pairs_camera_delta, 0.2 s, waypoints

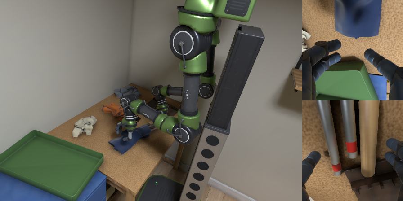R 63 148 1500, -15 83 54, -68 -49 55, 103, tips 0 -61 146, 12 59 147, -12 59 147. L -168 200 1166, -43 65 63, 58 73 -35, 36, tips 0 27 145, 12 -26 146, -12 -26 147. Base. Camera 939, 13 -84 -52

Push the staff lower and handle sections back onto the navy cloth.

R: position x=-3 y=+13 z=+8 rotation rx=-0.4 ry=+0.1 rz=-0.4 grip=+1 thumb thumb_x=+0 thumb_y=+0 thumb_z=+0 index index_x=+0 index_y=+0 index_z=+0 middle middle_x=+0 middle_y=+0 middle_z=+0 | L: position x=+0 y=+0 z=+0 grip=+1 thumb thumb_x=+0 thumb_y=+0 thumb_z=+0 index index_x=+0 index_y=+0 index_z=+0 middle middle_x=+0 middle_y=+0 middle_z=+0 | base forward=+0 left=+0 turn_left=+0.0
